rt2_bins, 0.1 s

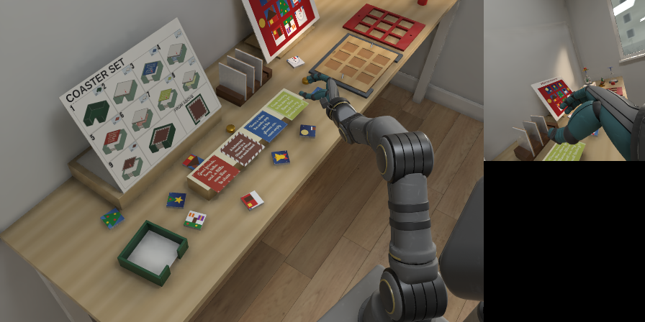R 621 -297 210, 91 22 -35, 32 -91 25, 39, tips 13 14 104, 17 65 105, 3 65 105. Base. Camera -32 515 1094, 49 -43 -76, -66 -75 0

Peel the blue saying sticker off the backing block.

0 127 123 117 103 135 136 132 128 128 128 128 128 128 128 128 128 128 128 128
